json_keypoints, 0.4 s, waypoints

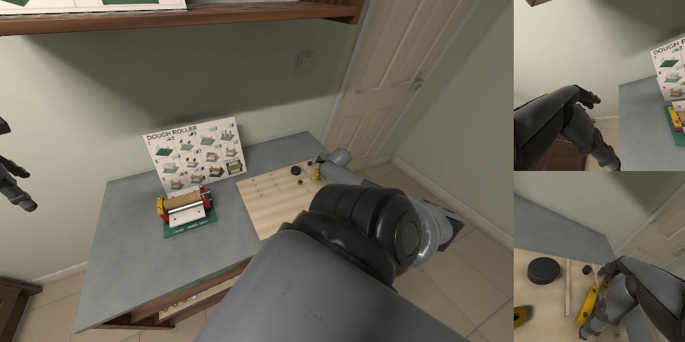R 214 -757 59, 6 -4 -100, 44 -90 7, 95, tips 17 -9 123, 29 103 125, 6 103 125, -13 40 67. L 604 59 431, 0 0 -100, -100 0 0, 96, tips 17 13 122, 29 -106 123, 6 -107 125, -18 -107 121. Base. Head -53 47. Camera 98 -63 710, 41 -54 -73, -80 -61 0
{"right": {"points": [206.9, -751.1, 178.3, 189.3, -704.7, 54.8, 239.5, -808.3, 62.6], "thumb": [16.8, -9.0, 123.0], "index": [28.7, 102.8, 124.5], "middle": [5.6, 103.0, 124.6], "ring": [-13.1, 40.2, 66.7]}, "left": {"points": [604.2, 58.5, 550.6, 546.2, 58.5, 430.6, 662.2, 58.5, 430.6], "thumb": [16.8, 12.6, 122.0], "index": [29.1, -106.0, 123.5], "middle": [5.6, -106.9, 124.6], "ring": [-18.0, -107.0, 121.0]}, "base": [0.0, 0.0, 0.000], "head": [-0.920, 0.820]}

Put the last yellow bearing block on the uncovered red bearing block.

{"right": {"points": [206.1, -750.1, 147.3, 188.9, -703.6, 23.8, 238.1, -807.6, 31.6], "thumb": [16.8, -9.2, 123.6], "index": [28.4, 102.9, 125.0], "middle": [5.6, 103.4, 124.6], "ring": [-13.3, 40.1, 65.9]}, "left": {"points": [604.3, 58.1, 550.5, 546.3, 58.2, 430.4, 662.3, 58.2, 430.5]}}
